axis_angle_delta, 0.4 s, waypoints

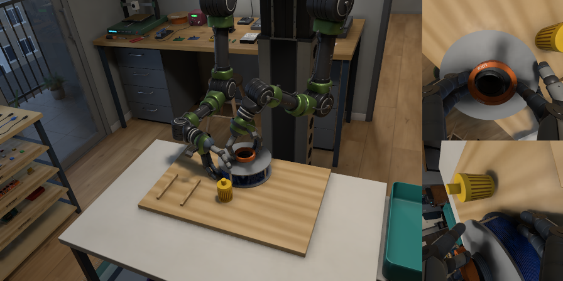R 524 -16 872, 23 70 -67, -14 -66 -74, 85, tips 0 -53 146, 12 52 147, -12 47 147. L 453 46 921, 0 0 -100, 78 -62 0, 69, tips 0 44 145, 12 -42 146, -12 -42 146. Base. Camera 1350 529 1681, -68 -47 -56, -50 86 -12

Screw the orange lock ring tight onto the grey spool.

right position: 0.0 0.2 -0.5; rotation: -0.32 -0.29 0.90 0.4; gripper: 9.8; thumb: 0.0 0.0 0.0; index: 0.0 0.0 0.0; middle: 0.0 2.4 -0.3
left position: -1.4 -1.3 0.0; rotation: -0.55 0.24 0.80 0.6; gripper: 5.4; thumb: 0.0 -1.0 -0.1; index: 0.0 0.8 -0.1; middle: 0.0 0.9 -0.1
base: 0.0 0.0 0.0
